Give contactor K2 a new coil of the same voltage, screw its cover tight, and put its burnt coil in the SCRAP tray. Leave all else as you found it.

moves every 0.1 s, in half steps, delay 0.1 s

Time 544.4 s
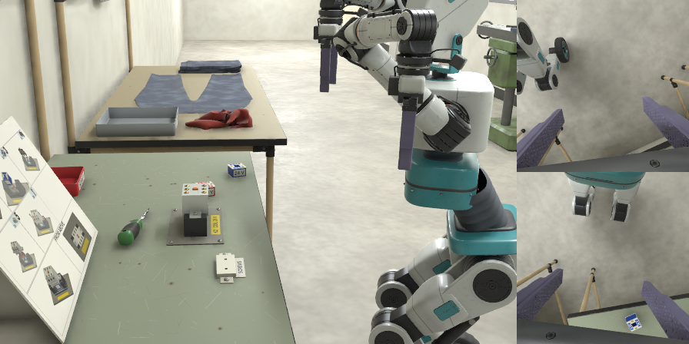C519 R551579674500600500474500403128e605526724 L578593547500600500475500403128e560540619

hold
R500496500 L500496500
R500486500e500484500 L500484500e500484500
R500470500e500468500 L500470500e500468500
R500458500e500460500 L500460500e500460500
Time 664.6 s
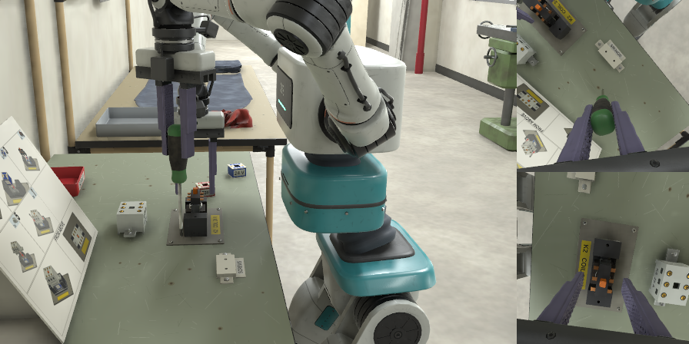C519 R468619562500600500400500492062e471516629 L468577497500600499587500451028e517514440

R500522500
R500510500
hold
R500500500
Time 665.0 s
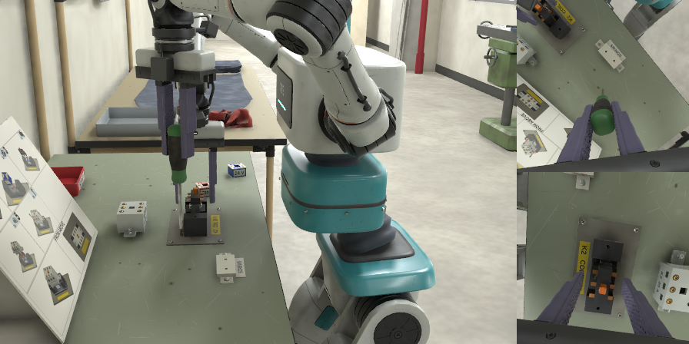C519 R468623562500600500400500492062e469518627 L468577497500600499587500451028e517514440

R500500500500500500470
hold
hold
hold
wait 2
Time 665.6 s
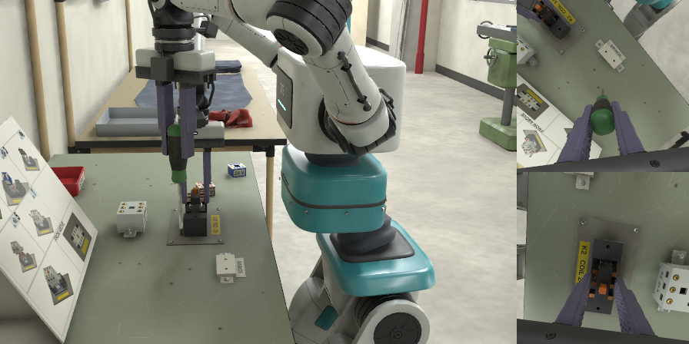C519 R468623562500600500400500492036e469518627 L468577497500600499587500451028e517514440

R500498500
R500482500500500500495
R498466504
R486458523
R471462548e522492559
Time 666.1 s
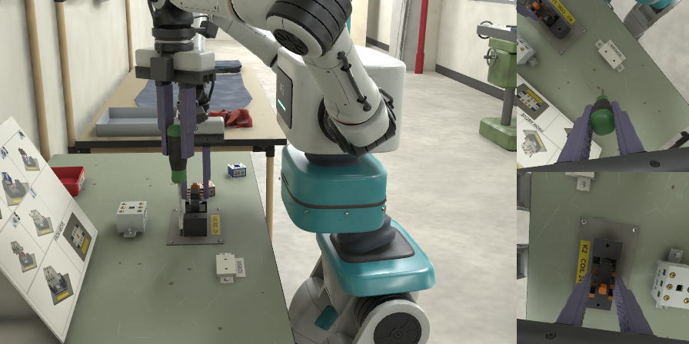C519 R467618563500600500400500492036e471517632 L468577496500600499587500451028e517514440

R458478568e522504573
R450498583e519520580
R446506588e520526577
R446508588
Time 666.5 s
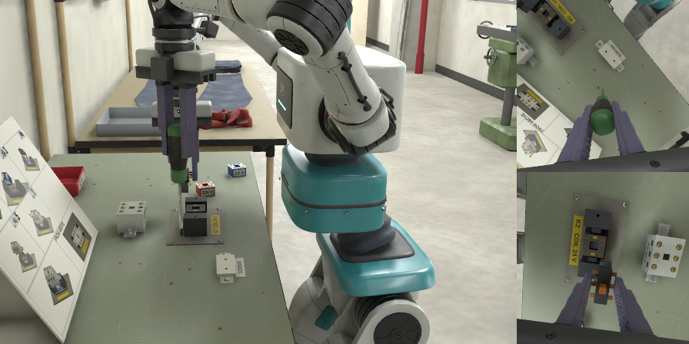C519 R457615579500600500400500492036e476520649 L468577497500600500587500451028e517514440

R446508588e517546574
R450516583e516552568
R464542560e502558546
R479562534
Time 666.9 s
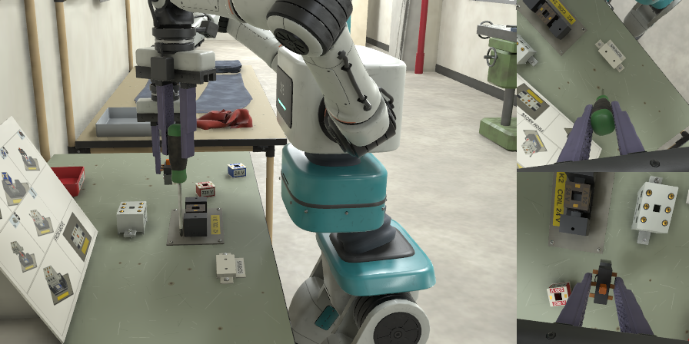C519 R447617596500600500400500492036e479528661 L468576497500600499587500451028e517514440

R490556514
R498538501
R501518497
R502506499
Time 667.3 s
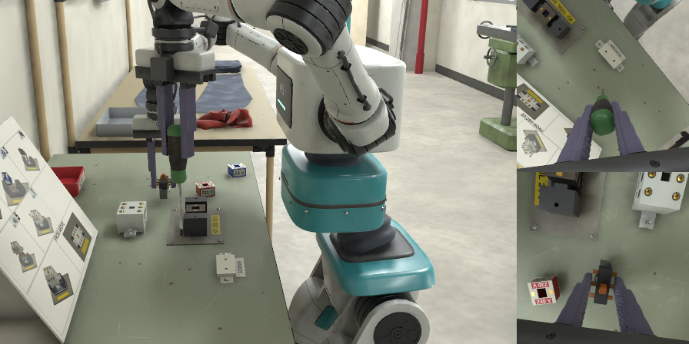C519 R445629600500600500400500492036e477537663 L468577497500600499587500451028e517514440

hold
hold
R500504500
R500510500e497518507
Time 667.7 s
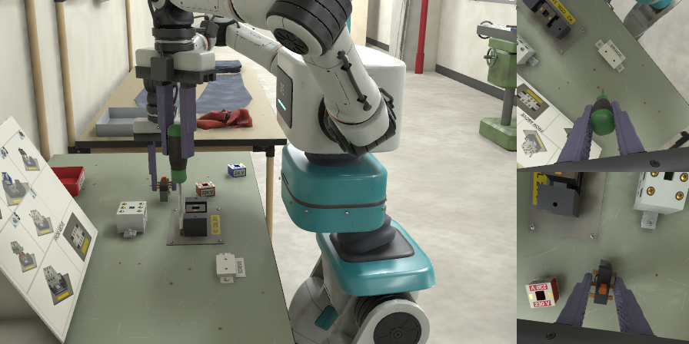C519 R445629600500600500400500492036e476537663 L468577497500600499587500451028e517514440

R500514500e496520505
R498512501e498514504
R500506500e499508503
R500502500498500501524e502504503
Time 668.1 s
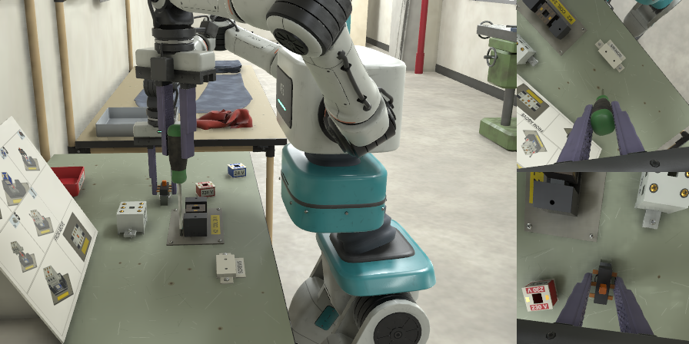C519 R445632600500600500400500492036e476540664 L468577497500600499587500451028e517514440

Re501502502
hold
hold
hold
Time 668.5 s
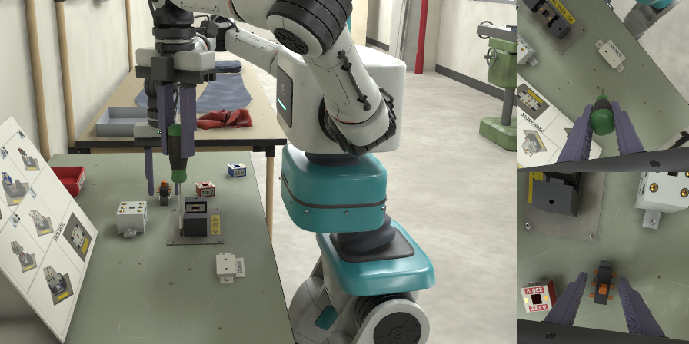C519 R445632600500600500400500492060e476540664 L468576497500600499587500451028e517514440

hold
R500496500
R500484500
R501466497
R505444492
